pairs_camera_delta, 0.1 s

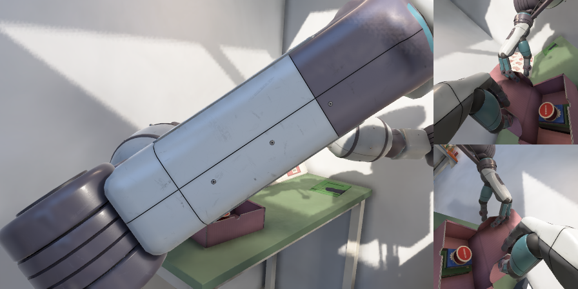R 60 83 1058, -43 77 47, -89 -45 -8, 23, tips 22 36 153, 30 79 155, 6 80 154. L -54 100 978, -17 74 65, -30 59 -75, 22, tips 22 -37 153, 30 -79 155, 6 -80 155. Base. Camera 1267, 3 -98 -21

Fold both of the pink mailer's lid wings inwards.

R: position x=+0 y=+0 z=+1 rotation rx=+0.4 ry=-1.3 rz=-0.9 grip=+4 thumb thumb_x=+0 thumb_y=-3 thumb_z=+0 index index_x=+0 index_y=+4 index_z=+0 middle middle_x=+0 middle_y=+4 middle_z=+0 | L: position x=+0 y=+0 z=+0 rotation rx=+0.1 ry=+1.4 rz=+0.8 grip=+4 thumb thumb_x=+1 thumb_y=+3 thumb_z=+0 index index_x=+0 index_y=-3 index_z=+0 middle middle_x=+0 middle_y=-3 middle_z=+0 | base forward=+0 left=+0 turn_left=+0.0
